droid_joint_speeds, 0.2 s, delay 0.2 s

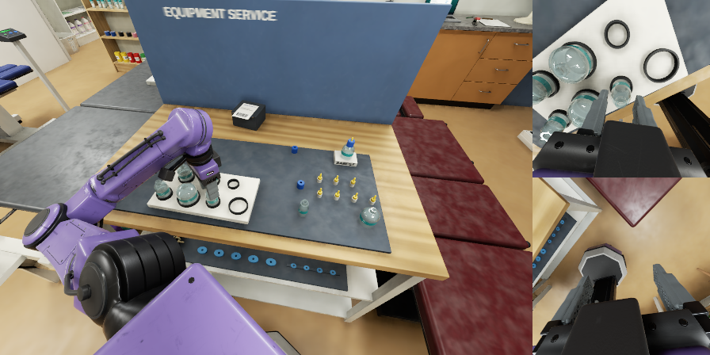R joints 137 73 66 120 -23 -127 96, 401 -300 212, 0 0 -100, -8 -100 0, 94. L joints 137 120 60 136 -34 -151 72, 296 427 96, 0 0 -100, -20 -98 0, 40. Torso joints 695. Base. Head 41 48. Camera 110 52 570, 51 44 -74, 65 -76 0

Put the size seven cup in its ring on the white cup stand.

[0.00, 0.00, 0.00, 0.00, 0.00, 0.00, 0.00, 0.00, -0.13, -0.32, 0.26, -0.05, 0.27, 0.07, 0.19, 0.57, 0.000, 0.000, 0.000, 0.00, 0.00, 0.00]
